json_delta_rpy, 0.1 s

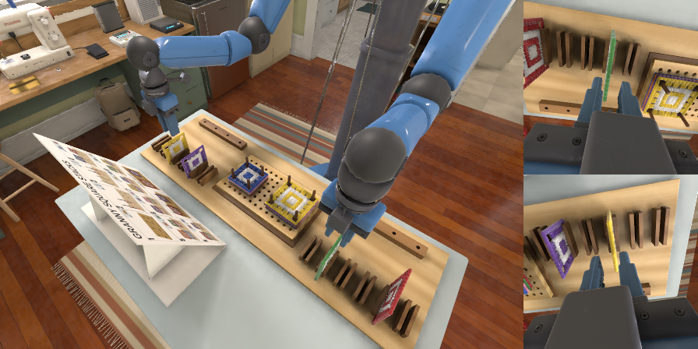R 618 -323 142, 1 0 -100, 3 -100 0, 24. L 617 237 163, 1 0 -100, -3 -100 0, 24. Base. Camera 891 278 634, -48 -43 -77, -64 76 -2

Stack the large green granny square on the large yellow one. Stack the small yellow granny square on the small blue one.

{"right": {"position": {"x": 1.1, "y": -1.2, "z": -3.9}, "rotation": {"roll": -0.1, "pitch": 0.3, "yaw": -0.4}}, "left": {"position": {"x": 0.9, "y": 0.8, "z": -4.1}, "rotation": {"roll": 0.0, "pitch": 0.2, "yaw": 0.4}}}
